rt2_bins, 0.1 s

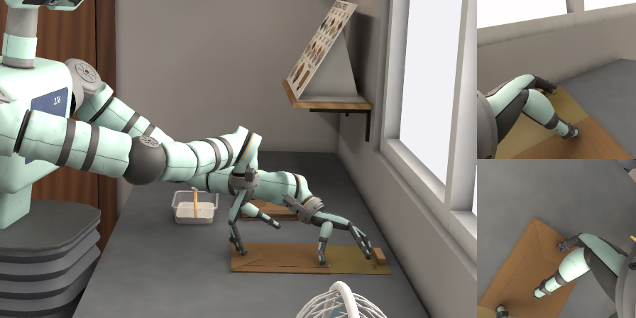R 535 117 50, 67 -5 -74, -74 5 -67, 81, tips 13 -11 103, 18 89 104, 3 90 105. L 720 114 24, 24 -56 -80, -97 -13 -20, 81, tips 14 7 103, 18 -89 104, 3 -90 105. Base. Camera 751 -1492 606, -16 96 -23, 99 17 3

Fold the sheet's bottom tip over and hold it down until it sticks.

0 128 128 128 128 128 128 0 128 128 128 128 128 128 128 128 128 128 128 128 128 128 128 0 128 128 128 128 128 128 128 128 128 128 128 128
